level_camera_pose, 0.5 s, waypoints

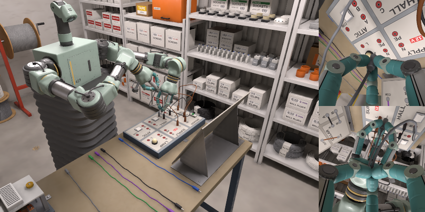R -17 534 1095, 58 77 28, -43 0 90, 0, tips 0 -9 134, 6 4 134, -6 4 134. L 11 658 1106, -32 91 -27, 66 42 62, 7, tips 0 12 145, 11 -6 146, -10 -5 146. Base. Camera 841, -1 50 86, 100 1 0
R496634524558577528457500590000t500500500i500500500m500500500 L503665527468591473566542562007t500500500i500500500m500500500 B500500500

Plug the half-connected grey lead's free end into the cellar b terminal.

R496634524558577528457500590036t500482500i516509499m484509498 L503665527468591473566542562009t500483490i476514483m523513483
